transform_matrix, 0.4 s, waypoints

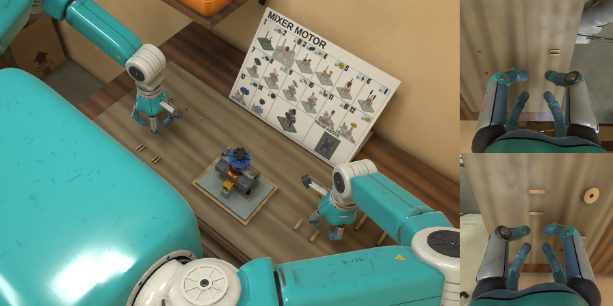R 436 -312 121, 0 0 -100, 73 -68 0, 31, tips 0 -22 123, 22 0 123, 0 22 123, -22 0 123. L 376 199 122, 0 -1 -100, -70 -71 0, 41, tips 0 27 123, 27 0 123, 0 -27 123, -27 0 123. Base. Camera -55 -352 1034, 45 31 -84, 64 -77 6
right matrix: 0.684 0.729 0.002 0.436 0.729 -0.684 -0.004 -0.312 -0.002 0.004 -1.000 0.121; gripper: 0.031; thumb: 0.000 -0.022 0.123; index: 0.022 0.000 0.123; middle: 0.000 0.022 0.123; ring: -0.022 0.000 0.123
left matrix: 0.714 -0.700 0.005 0.376 -0.700 -0.714 -0.008 0.199 0.009 0.002 -1.000 0.122; gripper: 0.041; thumb: 0.000 0.027 0.123; index: 0.027 0.000 0.123; middle: 0.000 -0.027 0.123; ring: -0.027 0.000 0.123
base: 0.000 0.000 0.000

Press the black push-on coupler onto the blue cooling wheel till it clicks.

right thumb: 0.000 -0.022 0.124; ring: -0.022 0.000 0.124
left matrix: 0.714 -0.700 0.004 0.376 -0.700 -0.714 -0.005 0.203 0.006 0.001 -1.000 0.120; gripper: 0.040; ring: -0.027 0.000 0.124
